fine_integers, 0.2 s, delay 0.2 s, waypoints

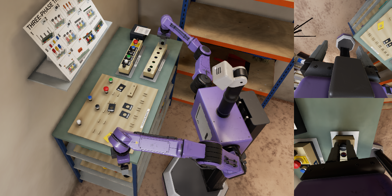R 156 -811 90, 3 -11 -99, -93 37 -6, 23. L 562 161 320, 0 0 -100, 0 -100 0, 94. Base. Camera 569 611 1397, -13 -58 -81, -98 18 3
15586,-81133,8972,17333,-25684,1605,2346,56246,16124,32040,-31411,-7,-22,9400,0,0,0

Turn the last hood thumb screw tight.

15819,-80973,8972,1249,-30542,1123,1540,56398,16066,32034,-31414,-6,-4,9400,4,0,0
